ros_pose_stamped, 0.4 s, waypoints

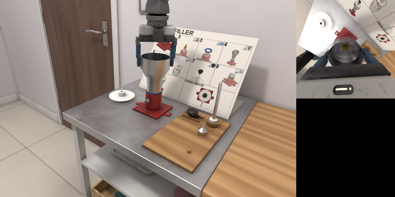R 657 265 1033, 0 -1 -100, 99 -14 0, 102. Camera 455 -395 1241, 24 86 -45, 97 -25 3
pose: {position: {x: 0.6572, y: 0.2654, z: 1.0327}, orientation: {x: 0.756, y: 0.655, z: -0.003, w: 0.003}}
gripper: {position: 0.1016}

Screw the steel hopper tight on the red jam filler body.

pose: {position: {x: 0.6573, y: 0.2652, z: 1.0326}, orientation: {x: 0.760, y: 0.649, z: -0.003, w: 0.003}}
gripper: {position: 0.1100}
